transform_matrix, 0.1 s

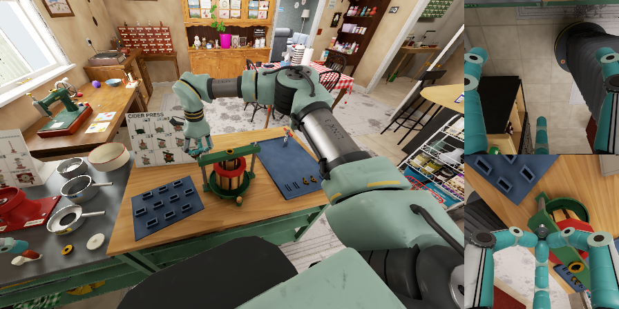R 563 -64 267, 0 0 -100, 36 -93 0, 5, tips 0 -15 132, 12 8 132, -2 1 131. L 292 383 364, 0 0 -100, 36 -93 0, 142, tips 0 82 147, 71 -41 147, -71 -41 147. Base. Head -22 43. Camera 103 -7 673, 68 -28 -68, -37 -93 2
right matrix: 0.933 0.360 0.002 0.563 0.360 -0.933 0.000 -0.064 0.002 0.001 -1.000 0.267; gripper: 0.005; thumb: 0.000 -0.015 0.132; index: 0.012 0.008 0.132; middle: -0.002 0.001 0.131
left matrix: 0.935 0.355 -0.002 0.292 0.355 -0.935 0.003 0.383 -0.001 -0.004 -1.000 0.364; gripper: 0.142; thumb: 0.000 0.082 0.147; index: 0.071 -0.041 0.147; middle: -0.071 -0.041 0.147
base: 0.000 0.000 0.000
head: -0.377 0.753

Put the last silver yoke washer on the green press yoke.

right matrix: 0.933 0.361 0.002 0.557 0.361 -0.933 0.000 -0.070 0.002 0.001 -1.000 0.264; gripper: 0.002; thumb: 0.000 -0.012 0.131; index: 0.010 0.005 0.131; middle: -0.002 0.002 0.131
left matrix: 0.935 0.355 -0.002 0.292 0.355 -0.935 0.003 0.383 -0.001 -0.003 -1.000 0.364
